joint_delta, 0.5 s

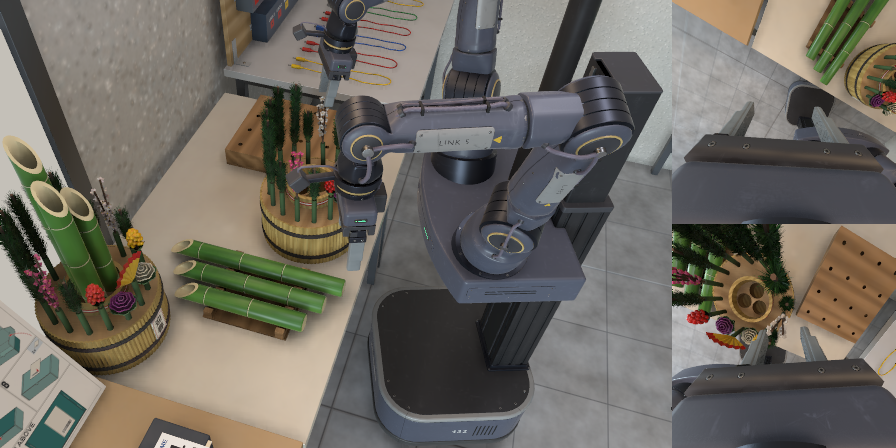R joints -57 7 -45 109 -17 61 9, 402 -182 342, 17 3 -98, 17 -99 0, 46. L joints -27 2 -30 88 -19 88 1, 389 331 429, 3 1 -100, 7 -100 0, 84. Torso joints 525. Base. Camera 465 936 1142, -6 -67 -74, -100 5 3

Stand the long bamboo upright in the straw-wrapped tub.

R484450522442485592439540 L509608519460551449448463
